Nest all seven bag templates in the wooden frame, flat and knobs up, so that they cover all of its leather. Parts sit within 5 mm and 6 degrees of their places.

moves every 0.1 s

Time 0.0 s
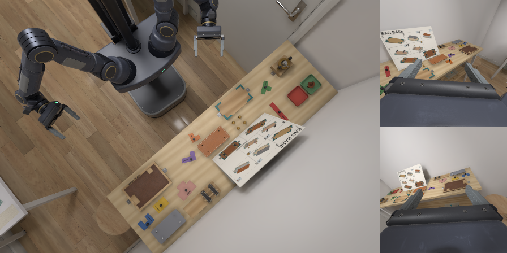C584 R369745270576518437435525428110e372680336 L525746356501523403400504500110e470679428

hold
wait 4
Re503500496
hold
R500500501500500500460
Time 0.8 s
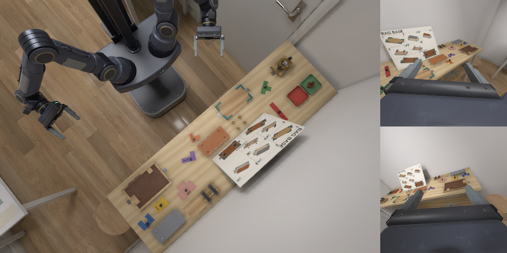C584 R369745270576518437435525428110e373680335 L525746356501523403400504500110e470679428

R505500497500500500460
R510503489500500500460
R519507480501502502460
R529511471502504504465
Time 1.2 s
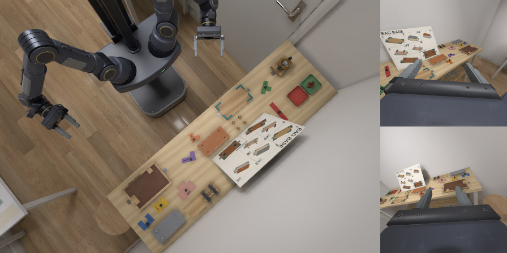C584 R373747265575519437434525429053e373680336 L525746356501523403400504500110e470679428

R537513468504505507500 L501500501
R544515467506506509500e510496512
R547517471508508510500e510496513
R549519476510508511500
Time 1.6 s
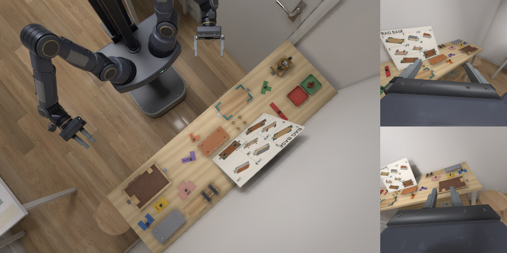C584 R389753252568531433427522436032e376679340 L525746356501523403400504500110e470679428

R552519481511508512500
R552519485511509512500
R545516490510508509500
R529511496507506506500
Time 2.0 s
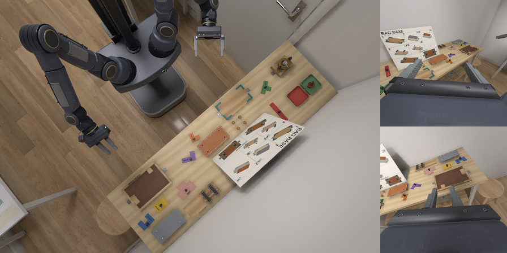C584 R413762244552553433416518450032e374679341 L526746356501523403400504500110e470679428

R521508498504505504500
R519507499504504503500
R520508500505503504500
R518507499503503504500
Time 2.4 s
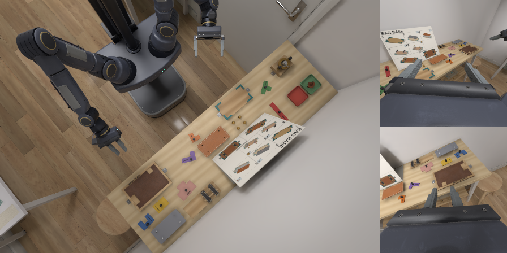C584 R422766243544561434412516456032e371680337 L525746356501523403400504500110e470679428

R514503497501503502500
R510501499501503501500
R508503502502502501500
R508504503503501501500e494504491
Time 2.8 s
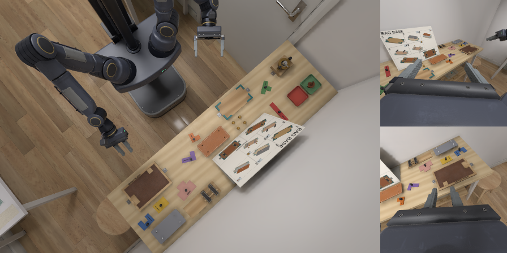C584 R428767243539563433409515461032e370682332 L525746356501523403400504500110e470679428

R507503502502501501500e491505490
R507503501502502501500
R509502501502501501500
R510501501501501501500
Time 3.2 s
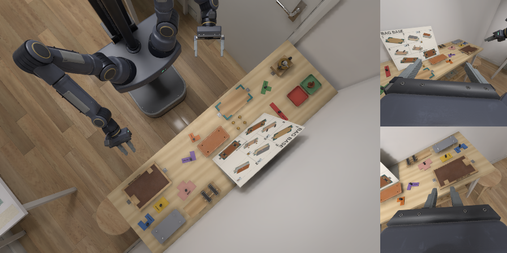C584 R430769243537566435408515463032e366684327 L525746356501523403400504500110e470679428

R509502501501502501500
R509502501501502501500
R508502501501501501500
R508502501501501501500
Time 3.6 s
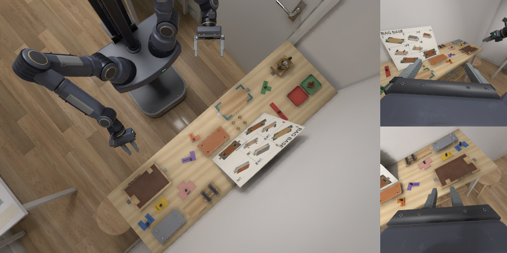C584 R435770243534568435407514465032e363687321 L525746356501523403400504500110e470679428

R509503501501502501500
R521508503502505502500
R536514506504508503500
R547518508503510504500
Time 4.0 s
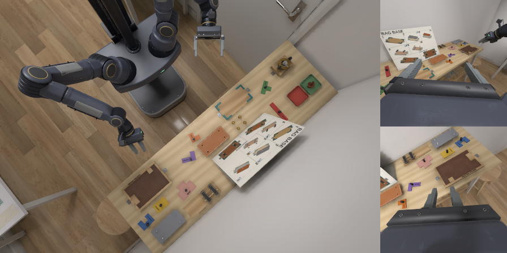C584 R444774244528571435405512473032e363695305 L525746356501523403400504500110e470679428

R550519512501512504500
R552519515499512504500e561532449
R552519518498511503500e571528463
R550518519496511503500e575523478
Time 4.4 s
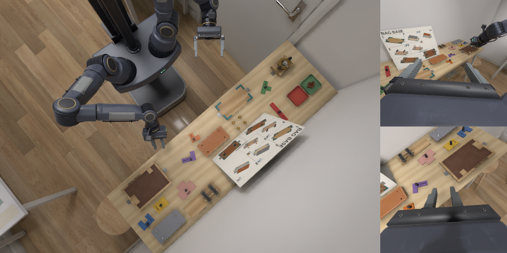C584 R464782249513573433401507488032e389709283 L526746356501523403400504500110e470679428

R550516521494510502500
R551517522494510502500
R550518522495509502500
R550520522496508503500
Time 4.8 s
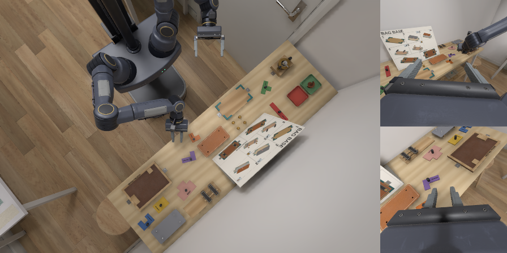C584 R486790257499568426400503504032e422720281 L526746356501523403400504500110e470679428

R546519520496507502500
R541519517497506501500
R533519512499504501500
R523518506500502501500
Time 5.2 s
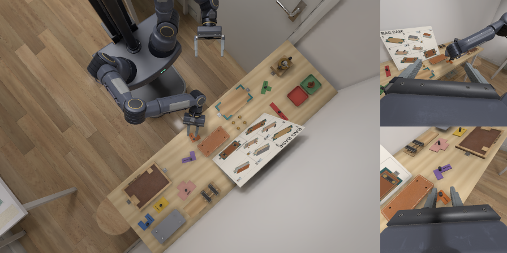C584 R508800266489564424401500515032e445732289 L526746356501523403400504500110e469679428

R510515499500501500500
R502510496
hold
hold
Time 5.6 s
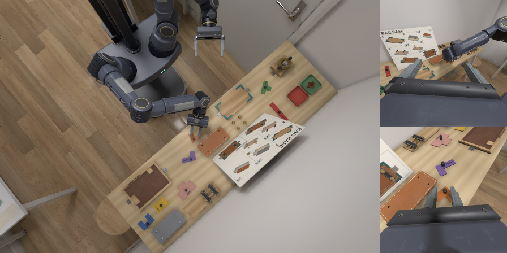C584 R511805265487564424401500516032e449736290 L526746356501523403400504500110e470679428

hold
R499500500
hold
R498499500
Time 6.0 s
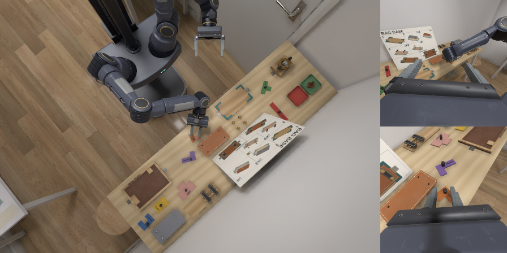C584 R511805265488564424401500516032e449736290 L526746356501523403400504500110e470679428

hold
hold
hold
R497506496e499507496
R496513492
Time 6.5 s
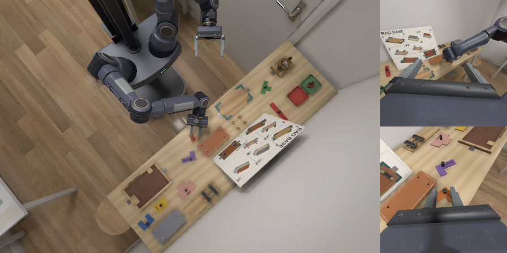C584 R510806264488564424401500516032e448737290 L526746356501523403400504500110e470679428

R496519490501501500500
R497520490
R497517492
R498511495
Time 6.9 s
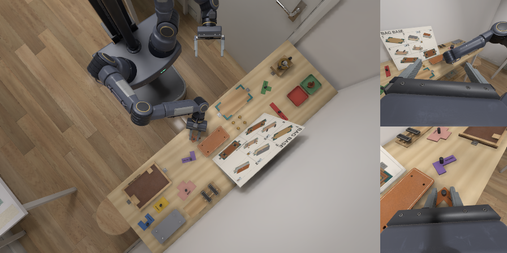C584 R509814260487564425401499517032e448742288 L526746356501523403400504500110e470679428

R498505498
hold
hold
R499499500500500500468
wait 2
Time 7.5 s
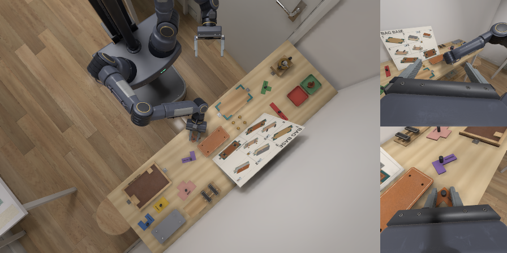C584 R509816259487564425401499517032e448743288 L526746356501523403400504500110e470679428

hold
hold
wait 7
R499499501
hold
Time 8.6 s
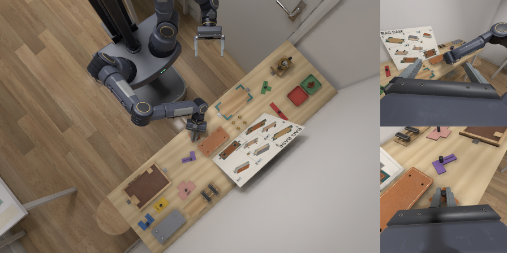C584 R509816260487564425401499517012e448743288 L526746356501523403400504500110e470679428

hold
hold
R499488500
R497478498500497499500
R488472490500488499500
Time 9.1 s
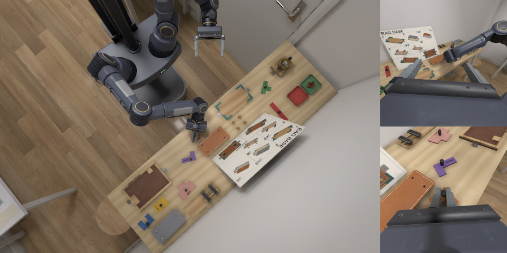C584 R509811259489564424401500515012e446740287 L526746356501523403400504500110e470679428

R477472480500479500500
R470479474500474500500
R469488473500472500500
R470494474501470500500e429481483
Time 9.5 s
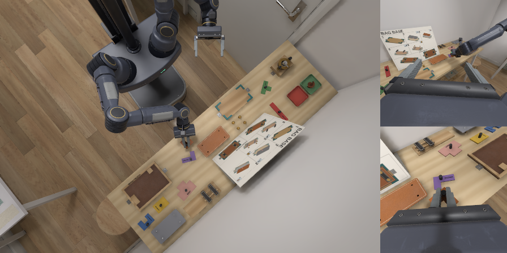C584 R498802249516564425402500479012e422726278 L526746356501523403400504500110e470679428

R471496476501470500500
R473497478500471500500
R475498479500471500500
R475500479500471500500
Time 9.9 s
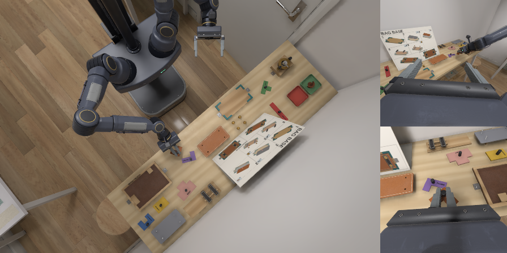C584 R487801240543565437418499443012e394720276 L525746356501523403400504500110e470679428

R474500479501470500500
R474500480501471499500
R474499479500471499500
R475498479499472499500e512488506
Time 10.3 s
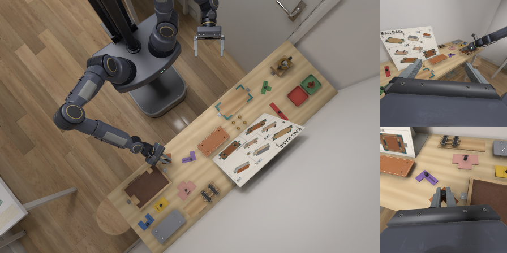C584 R474802229568565465455500411012e385712281 L525746356501523403400504500110e470679428

R472498477499471499500
R469504478501472500500
R468506477501474500500
R474511482501481500500
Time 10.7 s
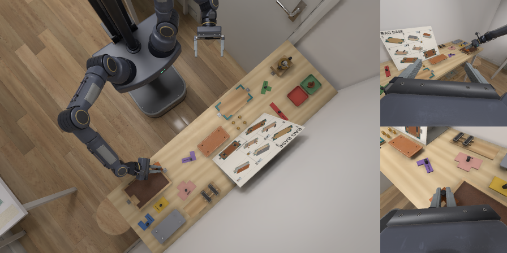C584 R463803219576565492490499401012e386719276 L525746356501523403400504500110e470679428

R482517488500487499500
R491518494500493499500
R498515499
R500508501
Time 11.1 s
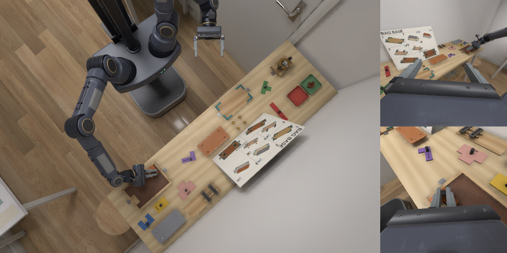C584 R456811214577564506507500400012e387729271 L525746356501523403400504500110e470679428

hold
hold
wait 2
R501498501
R502498502
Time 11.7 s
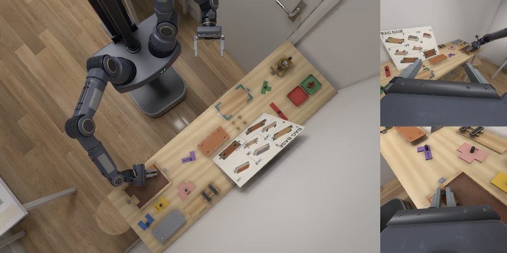C584 R456811214577564505507500400012e387729271 L525746356501523403400504500110e470679428

hold
hold
hold
R501500501
R502502502500501500500
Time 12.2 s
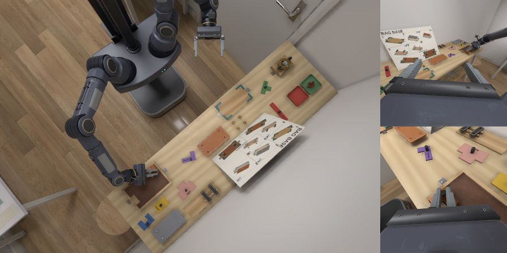C584 R457811215577564505507500400012e387729271 L525746356501523403400504500110e470679428

R502503502
R500503501
R499503501
R499503501
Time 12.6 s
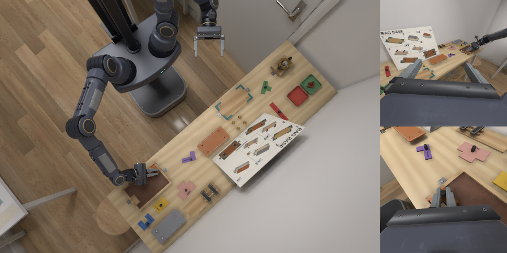C584 R457813215577564505506500400012e387730271 L525746356501523403400504500110e470679428

R500503502
R500502502
hold
hold
R500500501500500500510
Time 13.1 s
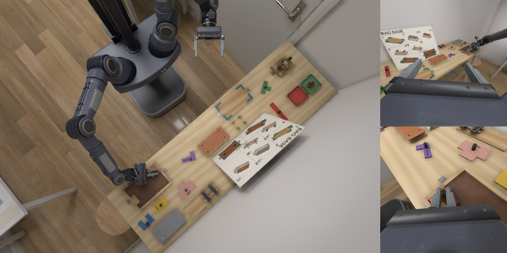C584 R457814215577564504506500400012e387730271 L525746356501523403400504500110e470679428

hold
hold
hold
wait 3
R500499501
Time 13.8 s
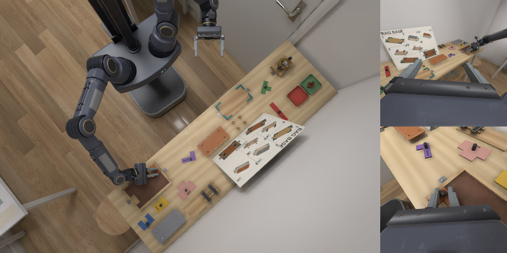C584 R457814215577564505506500400022e387731271 L525746356501523403400504500110e470679428

hold
hold
R497491501
R495482503
R496473513499504500500
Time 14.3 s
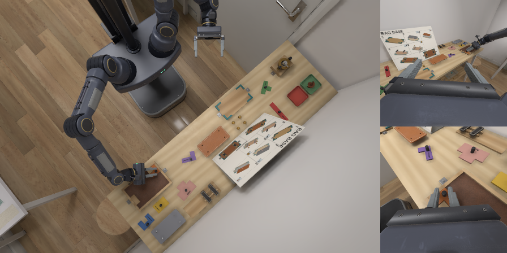C584 R456810216577564504505500400022e386728272 L525746356501523403400504500110e470679428

R500469525500508501500
R506471538500511501500
R512479546500514501500
R515484551500516501500
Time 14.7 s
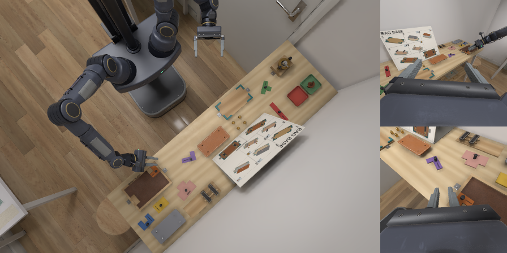C584 R459799232575565489486499401022e381709283 L525746356501523403400504500110e470679428

R515487552501516501500
R514490551501515501500
R513492547501513501500
R511494542501510501500
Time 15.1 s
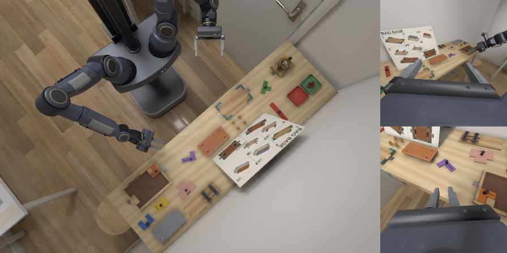C584 R466795254570566474465500406022e374701292 L526746356501523403400504500110e470679428

R508495533500507501500
R506495523500504500500
R505495515500503500500
R503497508
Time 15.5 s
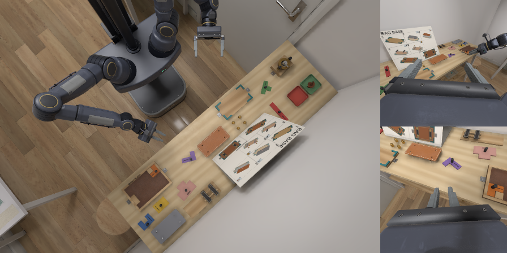C584 R468793263568567470459500409022e364709289 L525746356501523403400504500110e470679428

hold
hold
hold
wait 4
B502501503
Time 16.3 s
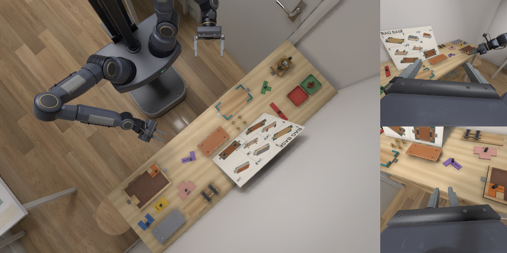C584 R468793263568567470459500409022e364710289 L525746356501523403400504500110e470679428

B507504512
B514509526
R502500500 B520515539
B527520551
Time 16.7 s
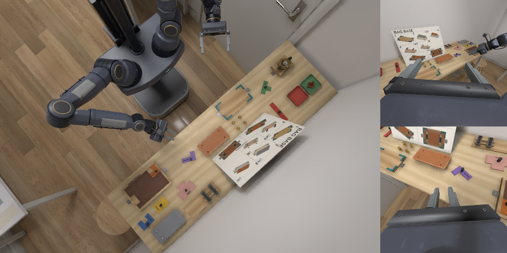C584 R487793264570567476468500405022e378710282 L536746363510523403401505491110e473679429

B532523559
B535526566
B537528571
B539529576
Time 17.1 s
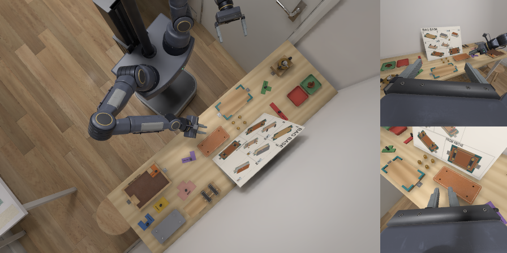C584 R525793273573567489485500401022e418710270 L555746378527523407404505473110e483679433

B538529574
B536528571
B533525565
B530522558
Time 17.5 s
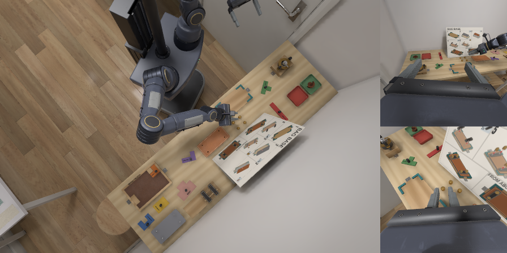C584 R572793295574567507509500400022e463709267 L576746404548523416413504451110e492679439

B526518549
B520513537
B512508523
B505504510
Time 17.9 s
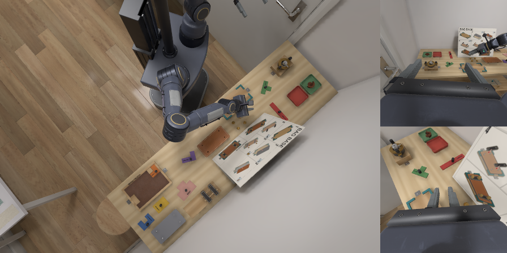C584 R589793307573567514519500402022e488709269 L583746417557523421418504443110e496679443

hold
hold
hold
hold
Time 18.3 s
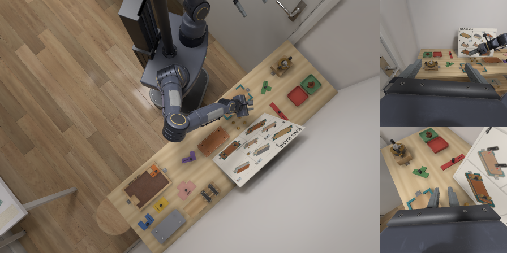C584 R589793307573567514519500402022e489709269 L583746416557523421418504443110e496679443

hold
hold
R499490501500502500510
R503483501500505500500
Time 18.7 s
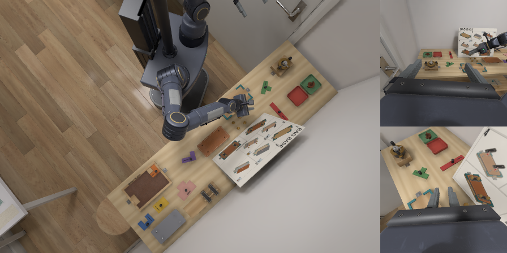C584 R589790307573567512516500401022e489708270 L583746416557523421418504443110e496679444

R518485504500512500500
R533491507500521499500
R539495508500527499500
R537497507500529499500
